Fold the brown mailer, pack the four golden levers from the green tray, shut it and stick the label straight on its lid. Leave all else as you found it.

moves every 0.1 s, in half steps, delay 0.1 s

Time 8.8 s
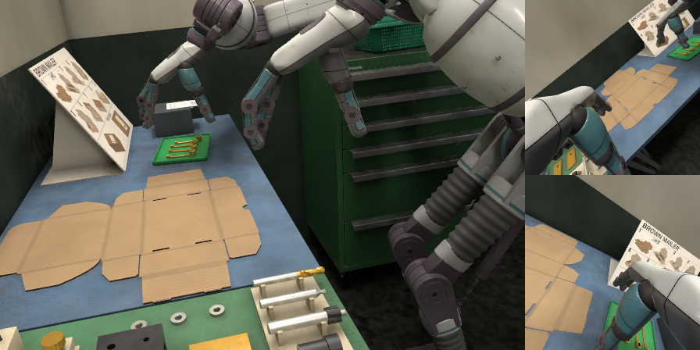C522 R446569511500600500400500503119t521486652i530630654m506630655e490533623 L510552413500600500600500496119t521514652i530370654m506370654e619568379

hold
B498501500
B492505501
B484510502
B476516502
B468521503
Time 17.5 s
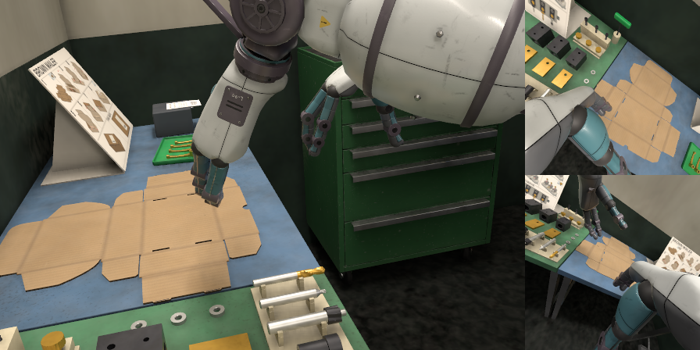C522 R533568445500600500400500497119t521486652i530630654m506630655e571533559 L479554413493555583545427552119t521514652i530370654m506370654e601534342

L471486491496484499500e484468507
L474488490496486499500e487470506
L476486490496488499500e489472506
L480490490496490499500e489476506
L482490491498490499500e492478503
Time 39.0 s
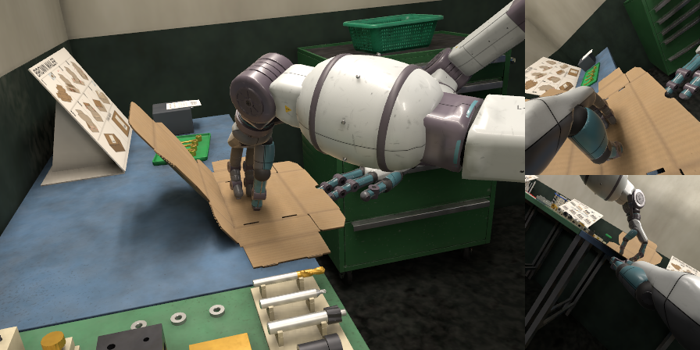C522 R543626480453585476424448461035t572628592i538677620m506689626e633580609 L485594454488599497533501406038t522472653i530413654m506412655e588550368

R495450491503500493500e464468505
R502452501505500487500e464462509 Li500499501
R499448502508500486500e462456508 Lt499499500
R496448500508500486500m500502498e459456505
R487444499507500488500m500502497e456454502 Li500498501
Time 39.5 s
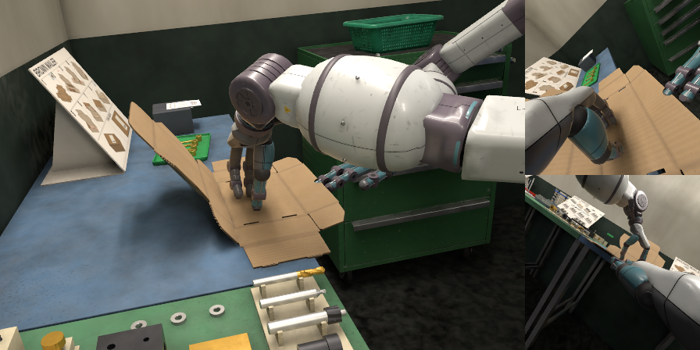C522 R543615477460589479421455459033t572628592i538677620m507685631e624573608 L485594454488599498533502406039t522472653i530414654m506412655e588551368

R481444499508498486500m500504495 Lt498499500
R472446495509498484500m499507492
R464452492509500484500 Lt498498500i499497501
R456460491509500482500m499510489
R448466490511500478500m500510489
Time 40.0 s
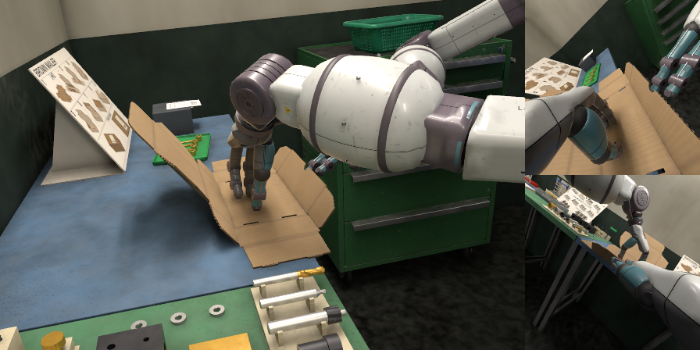C522 R540602477473595486415470456032t572628592i538677620m506682634e611562607 L485594454488599498533502406038t521472653i529414655m506412655e589551368

R442474489513500473500m500511487 Li501497500
R438484488514500471500m500511486e431452453 L497534497498500499500
R444500488514500471500m500510487e440460452
R454514490512500475500e451474455
R472514495509500484500m500502498
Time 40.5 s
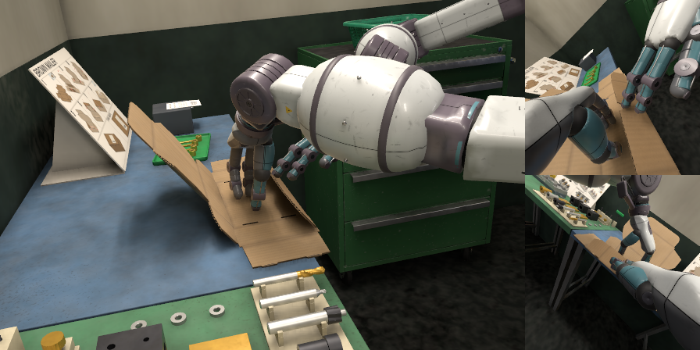C522 R529597475495600498412495454037t572628592i538677620m506694620e596551597 L485594454488599498534502406038t521471653i529412654m506412655e589551367

Rm499500500 Lt501500501
Rm499499502 Li502498501
Lt503500501
R487514499m499499502 Lt504501500
Rm499499502 Lt504501500i502499501
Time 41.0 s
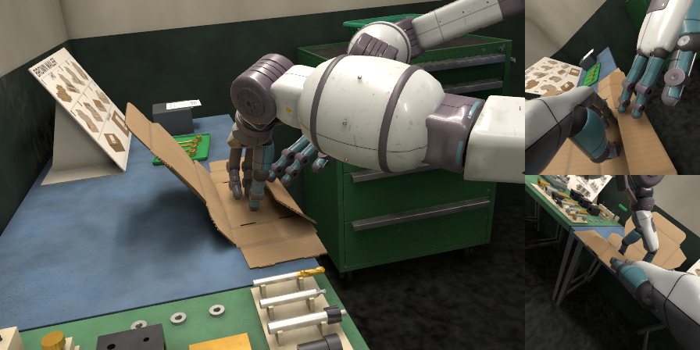C522 R527597474498600500412498453038t572628592i538677620m507694620e593550595 L485594454487599497534502406038t518470653i530412654m506412655e589551367

Rm499500500 Lt505501500
Rm498499501
Rm498498503 Lt506501501
Rm498499502
Rm498498503
Rm498497504 Lt506501501
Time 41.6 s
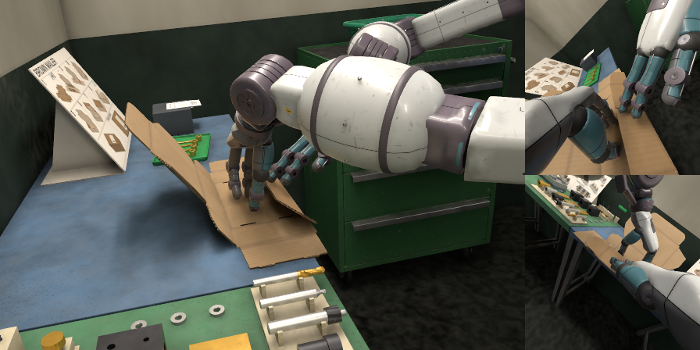C522 R527596474497600500412497453037t572628592i538677620m506693622e593550595 L485594454487599498534502406038t519471653i530412655m506412655e589551367

Lt507501501
Rm498497504 Lt507501500
Rm499496505 Li500499501
Rm499495505 Lt508502500
Rm499495505
Rm499495505
Rm499495506 Li501498500
R495518502504502491500
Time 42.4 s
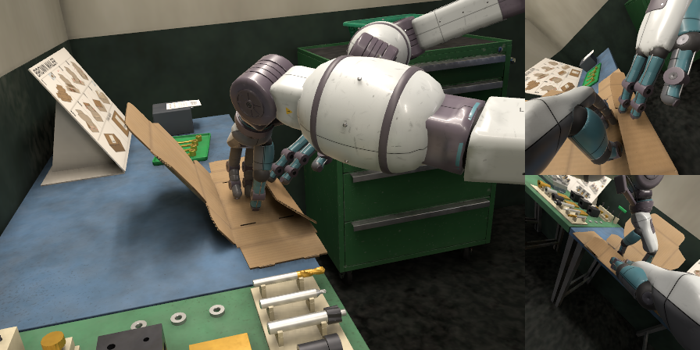C522 R527596474497600499412497453036t572628592i538677620m506691623e593550595 L485594454487599498533503406038t522472653i530413655m506412655e589551367

R512514507497502503500m499495507
R532510511488500519500m499494507 Lt505501501
R549520513485500526500m499494506
R554532515485500526500m499497503
R547542521488496519500m499497504
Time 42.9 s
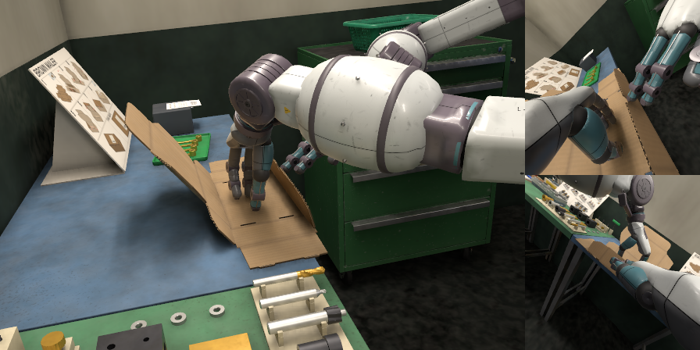C522 R534598476480597490414478454035t572628592i538677620m506688627e602555602 L485594454488599498533502406038t523471653i530412655m506412655e588551367

R535540536494492510500m499497503e561506553 Lt504501501
R516518562501482496500m499497503e541452564 Li500499500
R497494587510474485500m500502497e525406572 Lt503502501
R487478601513470477500m501504495
R485476597514468476500 L501530498501502496500i500499501
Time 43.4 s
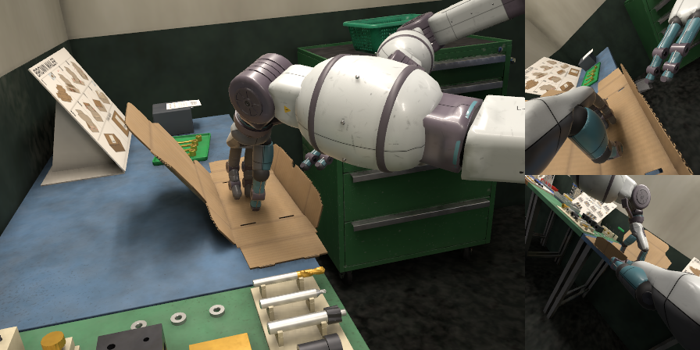C522 R540601491480597488422477442034t572628592i538677620m505687629e616551617 L485594454488599497533501406038t522471653i530412654m506412655e588551367

R464476585520464478500m501502498 L501506487503512486500t503502501
R442476569527458481500 L501478477505522476500i500499501
R430472562531454482500 L531470465506518481500t499500500
R430470562531452482500 L570478459t497499499i500501499e536496437
R433468564533450483500 L570508466
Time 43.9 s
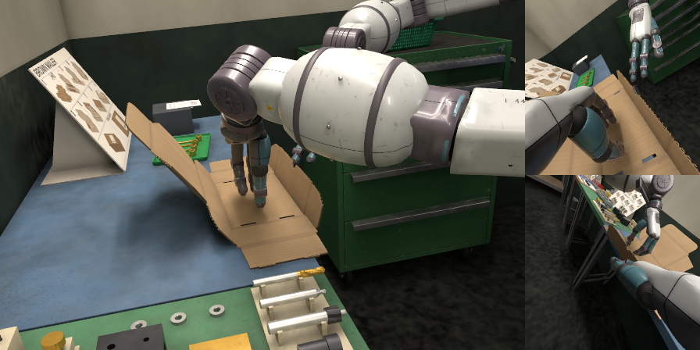C522 R529595512497600506447504415035t572628592i538677620m507690626e612528622 L489590449500600500523500403040t524473654i530411655m506412655e586548369

R433468564535448482500 L534520486500502500500
R431476565535448482500 L506538500t499499500
R428482566533452481500 L497542503
R450486544522468487500 L497528501
R481490516511486494500 L501524498
